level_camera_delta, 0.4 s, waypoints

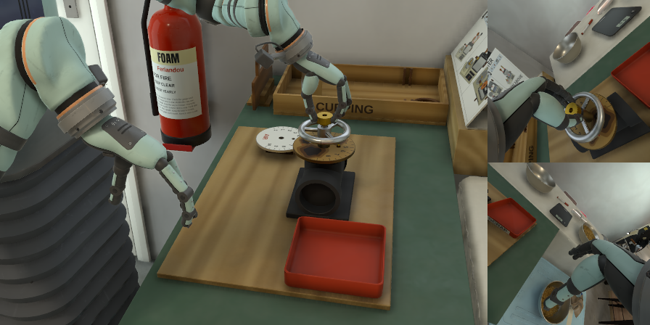R -124 363 525, 0 100 0, 93 0 -38, 81, tips 13 -10 103, 18 89 104, 3 90 105. L 120 420 856, -1 100 -1, -99 -1 13, 21, tips 14 -22 104, 18 -55 105, 3 -56 106. Base. Camera 599, -2 51 86, 100 5 0

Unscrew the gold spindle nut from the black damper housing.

R500500500 L501500502502422500485t499492498i499507498m501507498 B500500500
